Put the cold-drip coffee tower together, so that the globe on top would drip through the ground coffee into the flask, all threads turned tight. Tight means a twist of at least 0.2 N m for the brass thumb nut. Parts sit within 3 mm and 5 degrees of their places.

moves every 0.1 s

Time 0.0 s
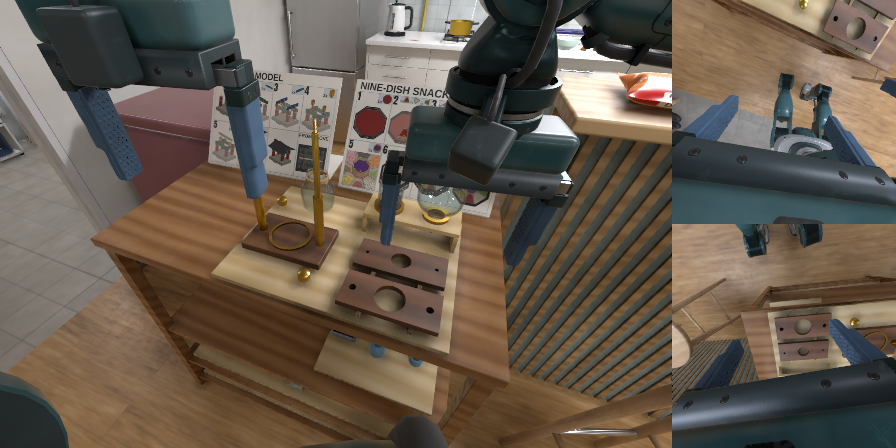C540 R528554306500600501403500523110e597512280 L469534306500600500597499478110e398495287

hold
B500501500
B501504499
B502508498
B503513497
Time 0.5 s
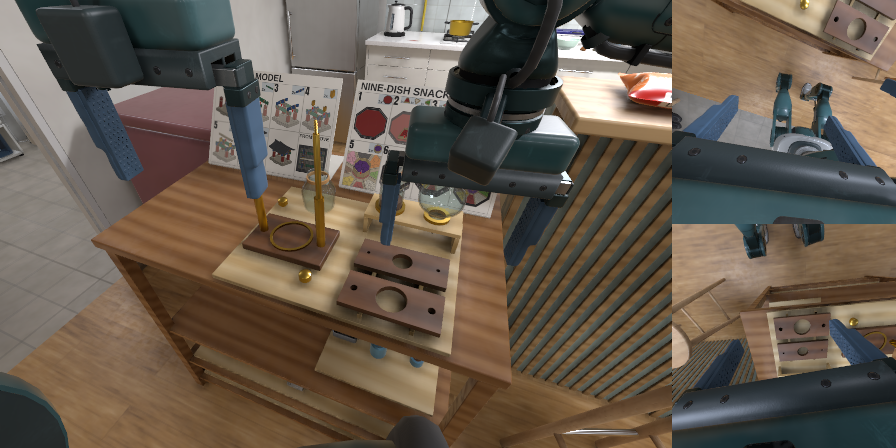C540 R528554306500600501403500523110e597512281 L469534306500600500597500478110e397495288

B504517496
B505520495
B505523494
B506527493
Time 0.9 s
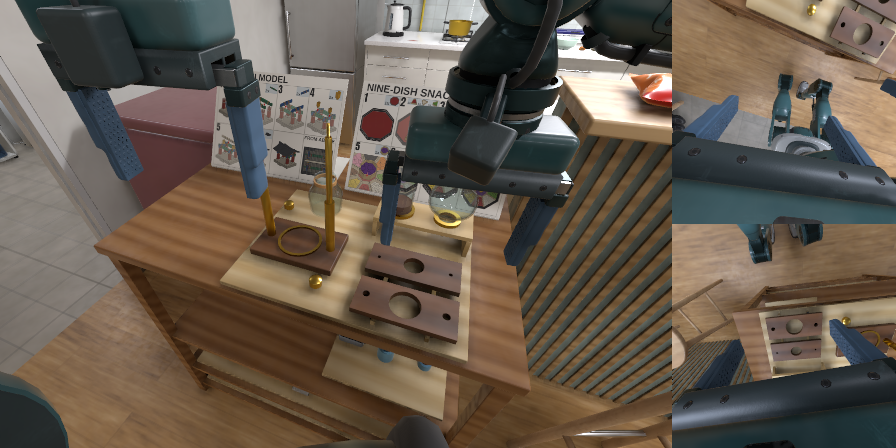C540 R528555306500600501403500523110e597512280 L469534306500600500597500478110e397495287

B507530492
B508532492
B508534492
B508536491
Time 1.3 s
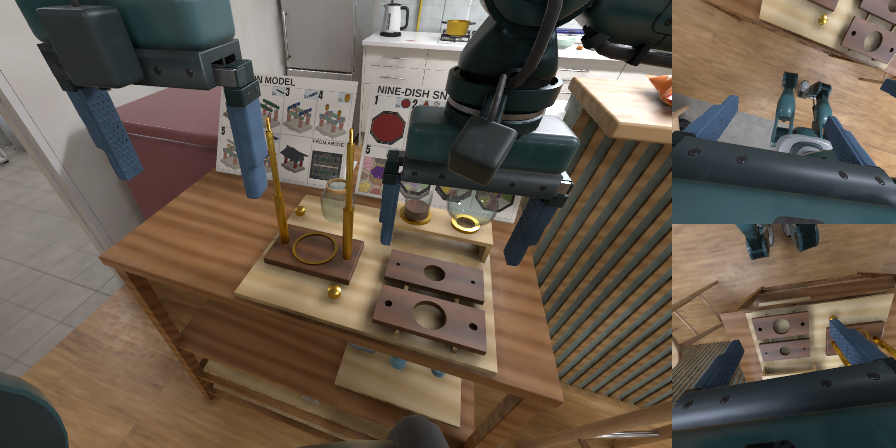C540 R528555306500600501403500523110e597512280 L469534306500600500597500478110e397495287

B509537491
B509538491
B509538491
B509538490
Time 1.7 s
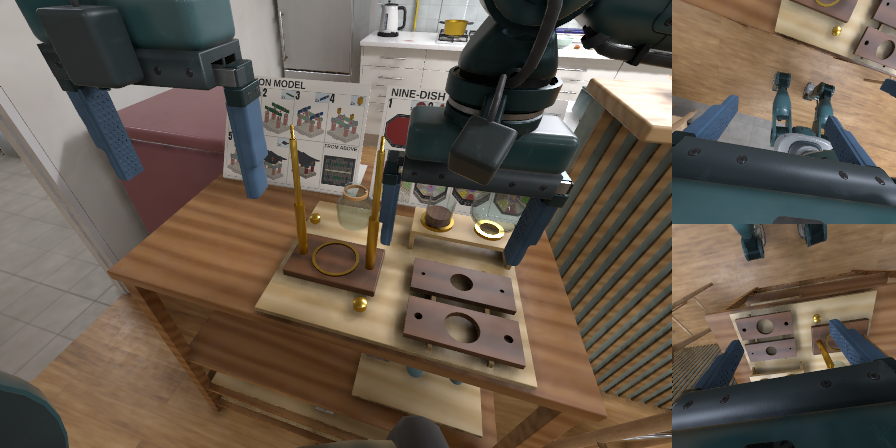C540 R528555306500600500403500523110e598512280 L469534306500600500597499478110e398495287

B509538490
B508537491
B508535492
B508533492
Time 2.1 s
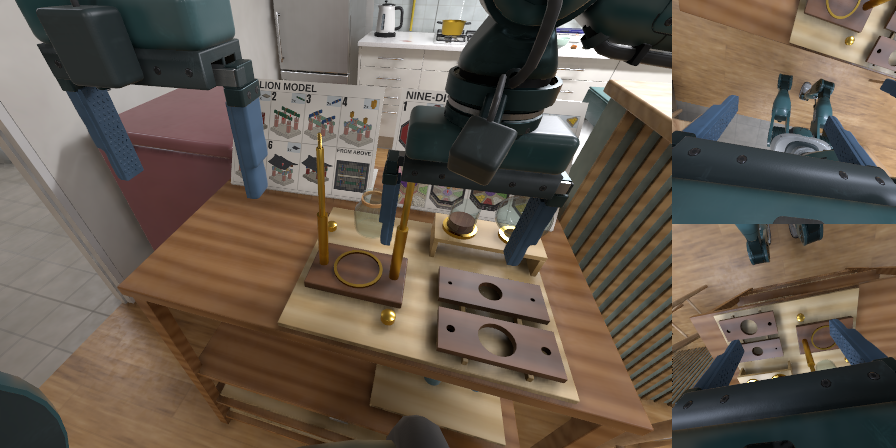C540 R528554306500600500403500523110e598512280 L469534306501600500597499478110e398495287

B507531492
B507528493
B506525494
B505522494
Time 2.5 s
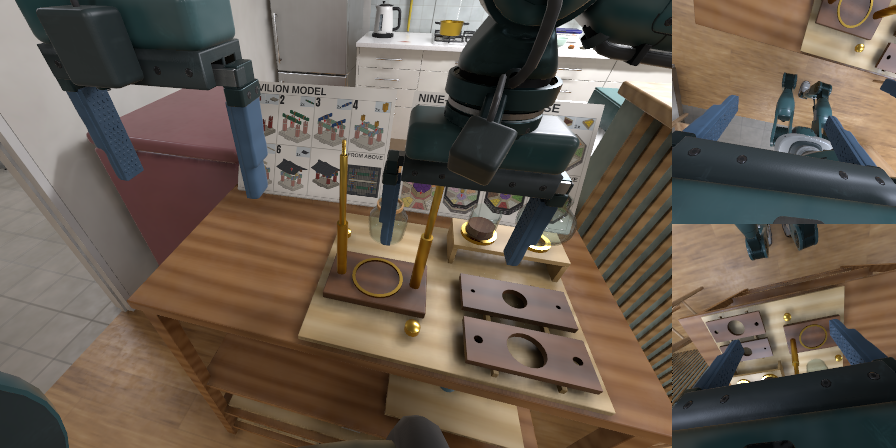C540 R528554306500600500403500523110e598512280 L469534306501600500597499478110e398495287

B504518495
B503514496
B502510498
B502507499
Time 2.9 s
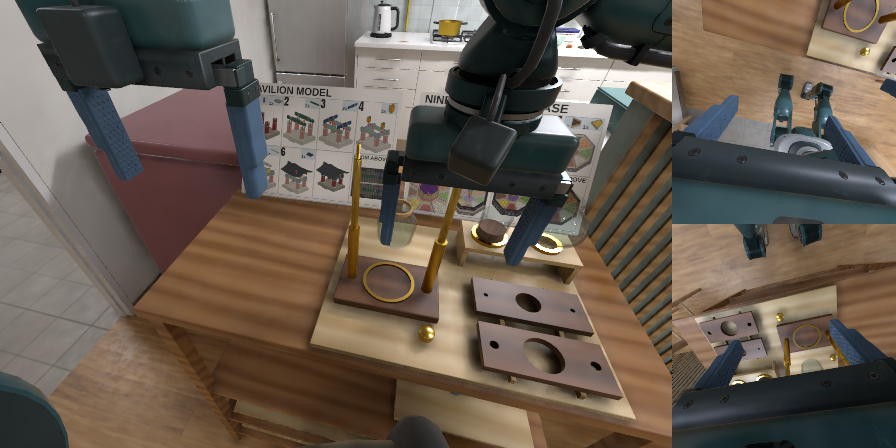C540 R528555306500600500403500523110e598512280 L469534306501600500597499478110e398495287

hold
hold
hold
hold
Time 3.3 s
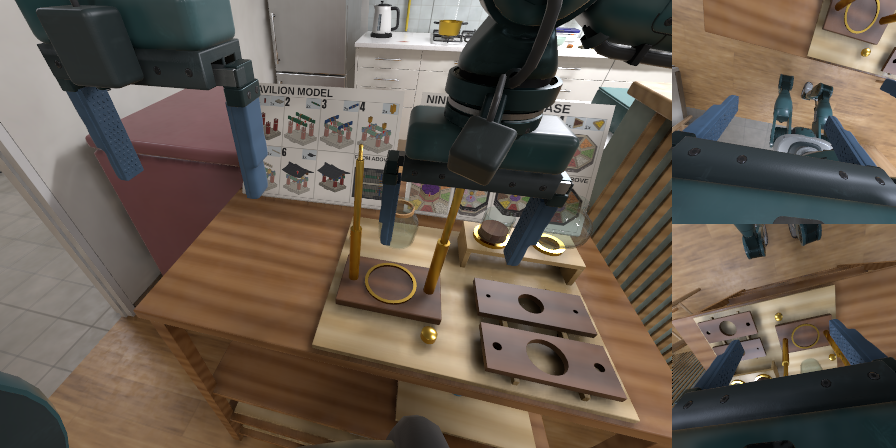C540 R528554306500600501403500523110e597512280 L469534306500600500597499478110e397495287

hold
hold
hold
R503501506501503501500
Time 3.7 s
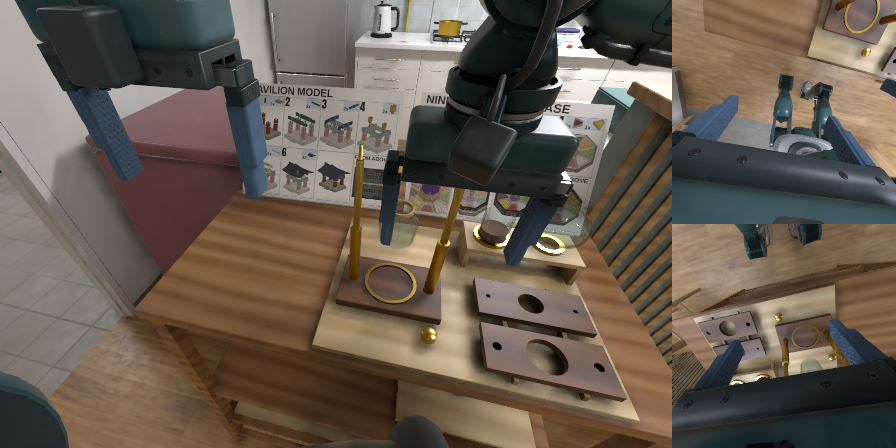C540 R528555306500600501403500523110e597512280 L469534306501600500597499478110e398495287

R507501515502508502500
R513502525502513503500
R517503533503516505493
R521505541504520506500
